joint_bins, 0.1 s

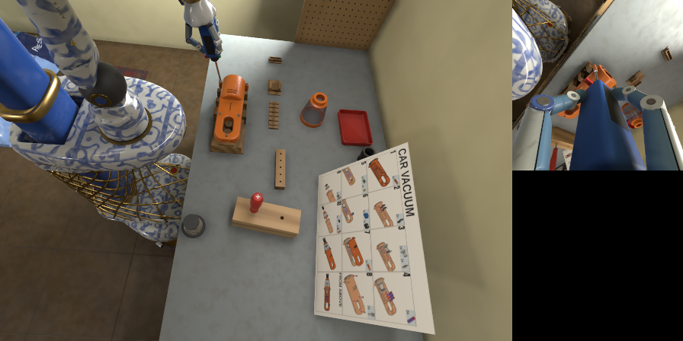R joints -10 -9 36 126 -7 53 37, 312 217 1002, 25 -3 -97, 94 23 23, 41, tips 0 -27 145, 27 16 146, -24 15 146. Torso joints 471. Base. Camera 434 -481 1582, 6 44 -90, 100 5 8

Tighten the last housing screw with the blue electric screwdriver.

128 128 128 128 128 128 128 48 128 128 128 128 128 128 128 128 128 128 128 128 128
